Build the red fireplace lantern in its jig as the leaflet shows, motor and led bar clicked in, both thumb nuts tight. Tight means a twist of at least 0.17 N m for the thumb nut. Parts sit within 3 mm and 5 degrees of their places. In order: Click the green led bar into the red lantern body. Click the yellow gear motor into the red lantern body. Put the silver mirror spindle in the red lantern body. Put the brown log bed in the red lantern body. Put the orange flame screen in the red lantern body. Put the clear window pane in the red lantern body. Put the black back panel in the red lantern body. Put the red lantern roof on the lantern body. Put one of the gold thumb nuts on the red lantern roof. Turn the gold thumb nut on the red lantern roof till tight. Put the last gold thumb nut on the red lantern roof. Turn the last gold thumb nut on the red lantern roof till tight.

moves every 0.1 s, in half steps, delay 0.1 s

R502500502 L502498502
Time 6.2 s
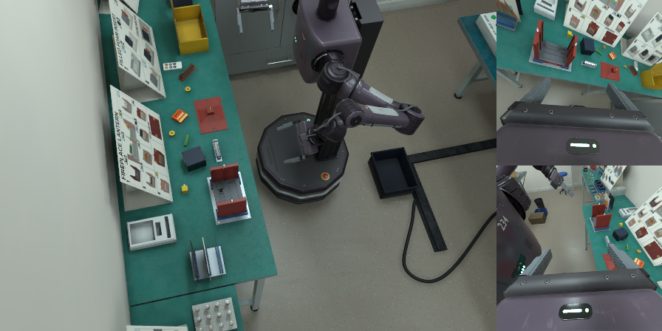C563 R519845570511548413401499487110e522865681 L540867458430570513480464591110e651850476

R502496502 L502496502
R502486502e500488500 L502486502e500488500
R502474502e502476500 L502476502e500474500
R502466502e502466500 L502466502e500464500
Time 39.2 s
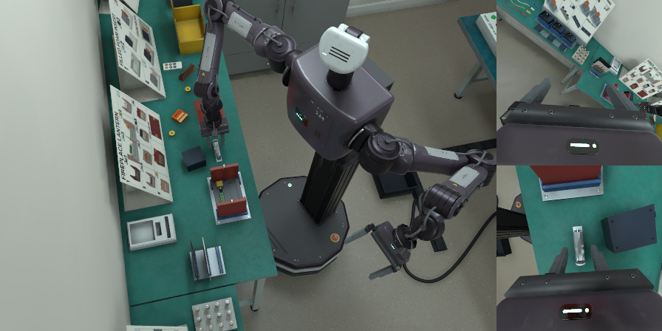C563 R478924489505597477402500480044e485803558 L584822341431570481443464574110e677806405

R502544502
R502538500
R502522502
hold
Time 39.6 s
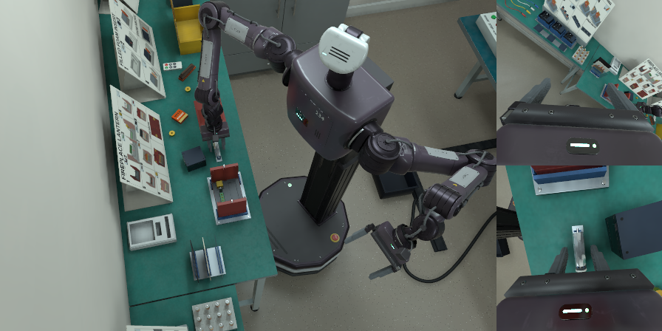C563 R479933489505597477402501480044e480806553 L584822341431570481443464574110e677806405

R502498502
hold
R500498500498500500460
R500500500498500500460
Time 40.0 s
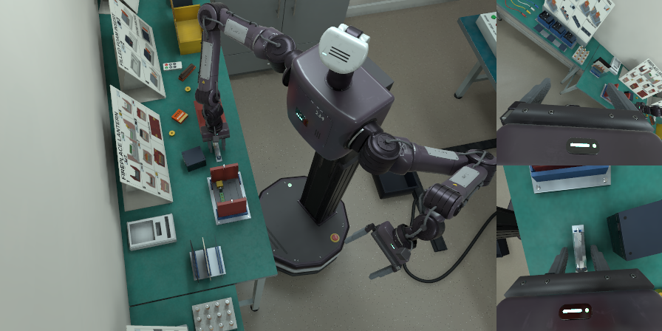C563 R479933490505597477402500480044e480807552 L584822342431570481443464574110e677806405

R502500502500500500460
hold
R502498502500500500463
hold
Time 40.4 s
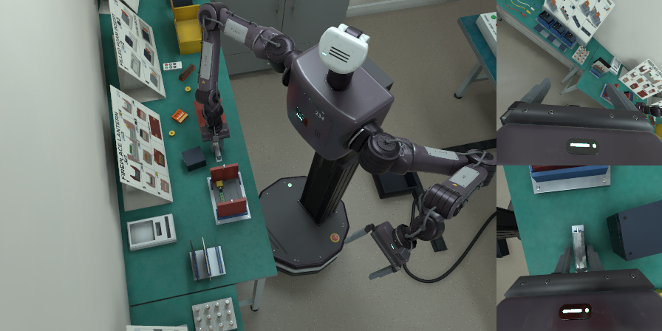C563 R479933490505597476402500480023e480807553 L584822341431570481443464574110e677806405

hold
hold
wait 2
R500478500500500502500
R500456500501500506500
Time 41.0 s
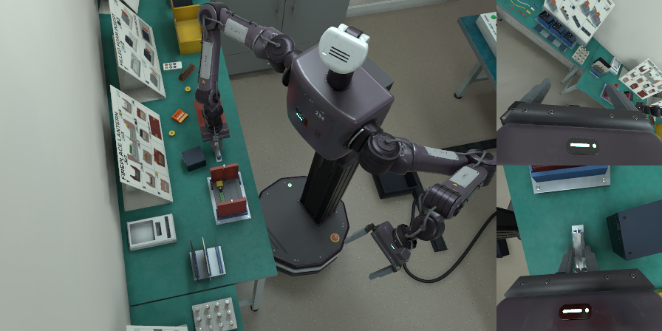C563 R479933490505597476402500480020e480807553 L584822341431570481443464574110e677806405

R498432502505500515500
R496412503508502523500
R494402499507504527500
R495400493504504524500
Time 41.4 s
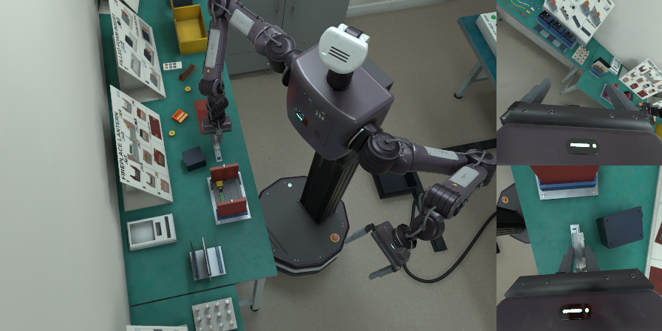C563 R478916490492598480403488481020e488801561 L584822342431570481443464574110e677806405

R500406476501502516500
R502414455498500509500
R506432434496500503500
R509452417496500499500
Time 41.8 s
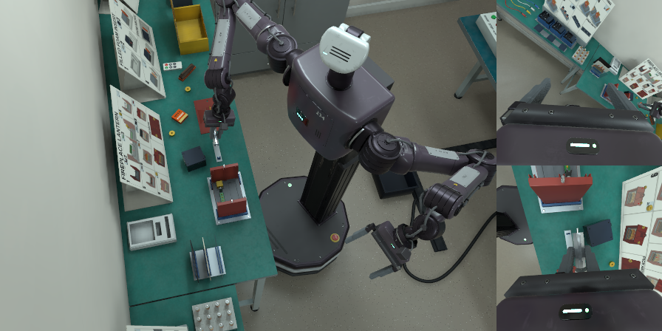C563 R478896483481596480404478482020e495798566 L585822342431570481443464574110e677806405

R511470404495500497500
R512484400495500495500
R514500400497498492500
R514512402496498491500
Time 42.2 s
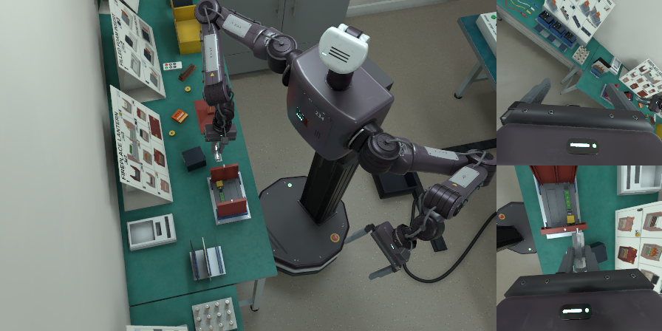C563 R480891461484596477404480482020e477801550 L584822341431570481443464574110e677806405

R517522405496498489500e451514397
R518532411497498484500
R517546417500498478500
R516558430502498477500
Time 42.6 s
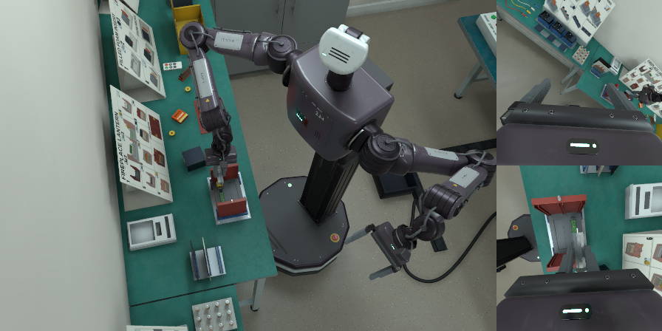C563 R484897440496597475402491481020e465805527 L584822341431570481443464574110e677806405

R508570458499498486500
R504576487
R503564504498500498500
R501542508
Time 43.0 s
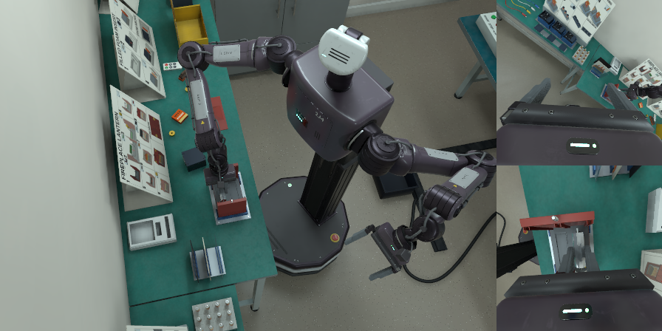C563 R485913431505597476402500480020e464813514 L584822341431570481443464574110e677806406

R499520506
hold
R498500502
hold
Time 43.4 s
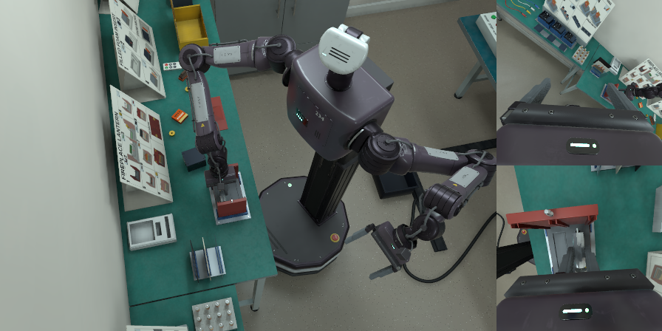C563 R485917432505597476402500480020e464816514 L584822341431570481443464574110e677806406

hold
hold
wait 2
R502512502
R502522502498498500500
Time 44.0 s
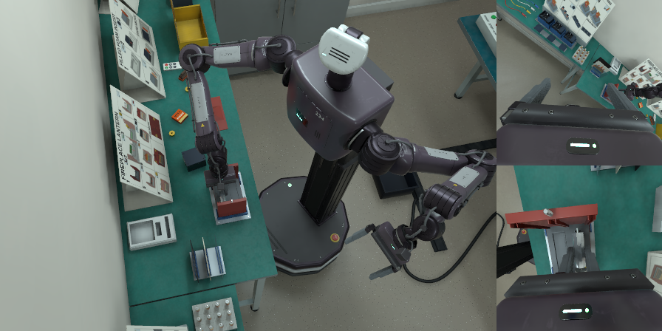C563 R485917432505597475402500480020e464816514 L585822341431570481443464574110e677806405

R502522502
R501516504
R501514504
R500512502
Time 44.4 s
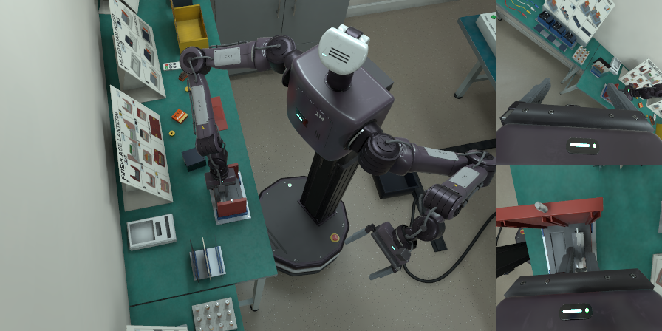C563 R485922432505597475402500479020e465818513 L584822341431570481443464574110e677806405

R500508502
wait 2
R502500502500500500515
R502500502500500500511
hold
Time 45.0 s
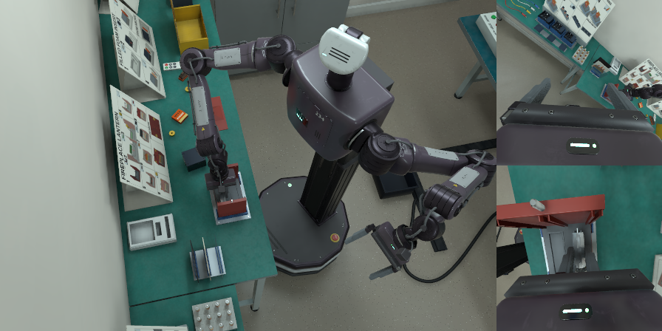C563 R485923432505597475402500479020e465819513 L584822341431570481443464574110e677806405

hold
hold
hold
hold
hold
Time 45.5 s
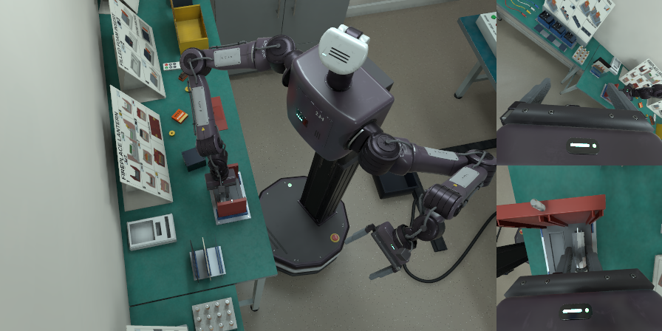C563 R486924432505597475402500479031e465819513 L584822341431570481443464574110e677806405

hold
hold
hold
R499498504
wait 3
R500476502
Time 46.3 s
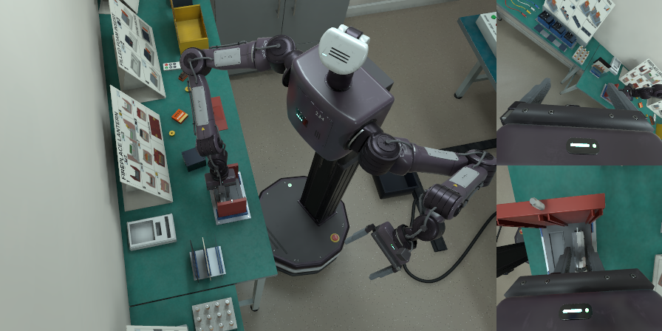C563 R485923432505597475402500479031e465819513 L584822341431570481443464574110e677806405

R500450502
R500424502e492460510
R499406504500504500507
R495412515502526502500
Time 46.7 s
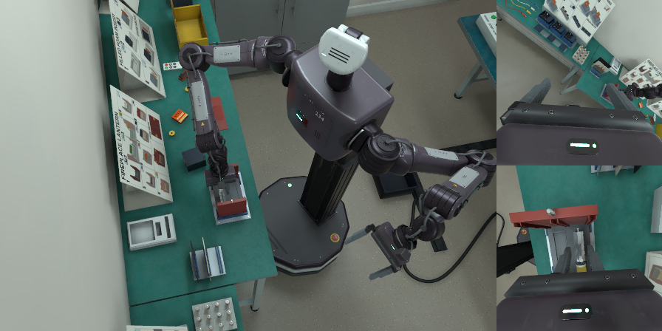C563 R485913432505597475402500479031e464814515 L584822341431570481443464574110e677806406

R489430530503548504500
R483450552503558504500
R477466571501562504500
R471482587499564506500
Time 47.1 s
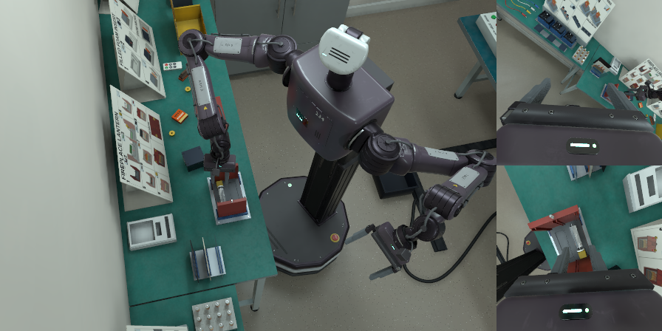C563 R483897438495597476401498510038e464808523 L585822341431570481443464574110e677806406

R469494597499564508500
R468498602498562509500
R470500601498562509500
R470502601497564507500
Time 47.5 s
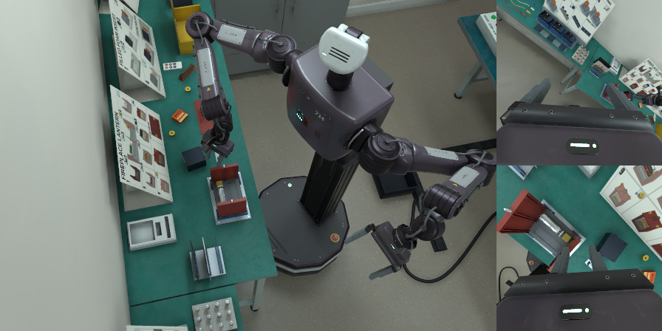C563 R476895459479596481418493556038e471805541 L584822341431570481443464574110e677806406

R470502603495564505500
R470502603494562503500
R473502605494562503500
R473504605492562501500
